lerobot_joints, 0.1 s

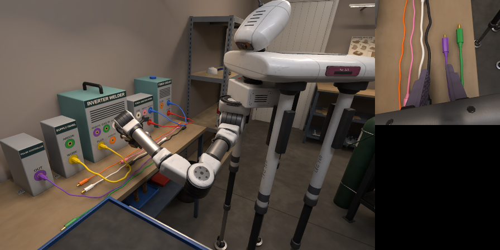R joints -57 75 73 112 66 95 61, 636 -80 79, -28 -50 -82, -86 50 0, 27. Torso joints 595. Base. Camera 611 782 558, -19 -90 -39, -98 19 3
{"j1.pos": -56.5, "j2.pos": 74.6, "j3.pos": 73.4, "j4.pos": 111.8, "j5.pos": 66.5, "j6.pos": 95.4, "j7.pos": 61.3, "grip.pos": 25, "t1.pos": 594.8, "forward.pos": 0.0, "left.pos": 0.0, "turn_left.pos": 0.0}

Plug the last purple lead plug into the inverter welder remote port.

{"j1.pos": -55.3, "j2.pos": 73.8, "j3.pos": 74.2, "j4.pos": 114.9, "j5.pos": 65.4, "j6.pos": 96.4, "j7.pos": 62.7, "grip.pos": 25, "t1.pos": 594.8, "forward.pos": 0.1, "left.pos": -0.1, "turn_left.pos": 0.0}
